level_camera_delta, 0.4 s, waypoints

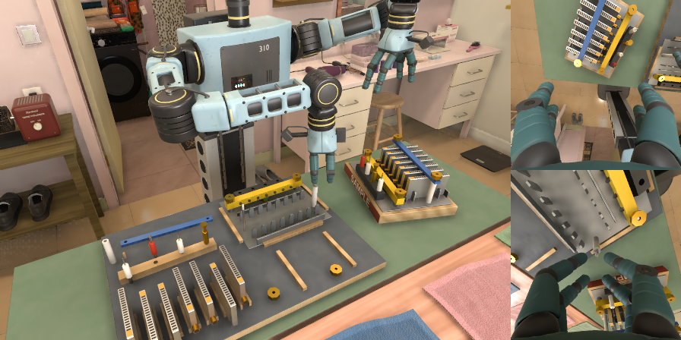R 150 479 688, 9 100 1, 13 -2 99, 22, tips 19 -19 131, 19 19 131, -19 17 131, -19 -17 131. L 344 315 875, 0 100 0, -85 0 -53, 112, tips 19 66 131, 19 -66 131, -19 -66 131, -19 66 131. Base. Camera 607, -2 56 83, 100 3 0

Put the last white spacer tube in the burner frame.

R408474468500500500501t500500500i500500500m500502500r500498501 L500500500500500500500
